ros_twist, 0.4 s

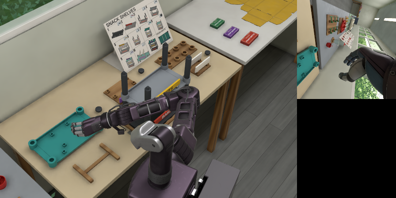R 503 -199 241, 89 -10 -44, 15 98 8, 31, tips 12 18 104, 17 61 106, 4 62 105, -10 62 102, -23 63 92. Base. Camera -196 545 1405, 32 -62 -71, -88 -47 1

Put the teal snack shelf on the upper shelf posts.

twist: {linear: {x: -0.078, y: 0.075, z: -0.200}, angular: {x: -1.29, y: 0.35, z: 0.72}}
gripper: {position: 0.031}
thumb: {thumb_x: 0.000, thumb_y: 0.000, thumb_z: 0.000}
index: {index_x: 0.000, index_y: 0.000, index_z: 0.000}
middle: {middle_x: 0.000, middle_y: 0.000, middle_z: 0.000}
ring: {ring_x: 0.000, ring_y: 0.000, ring_z: 0.000}
little: {little_x: 0.000, little_y: 0.000, little_z: 0.000}
cmd_vel: {linear: {x: 0.000, y: 0.000}, angular: {z: 0.000}}
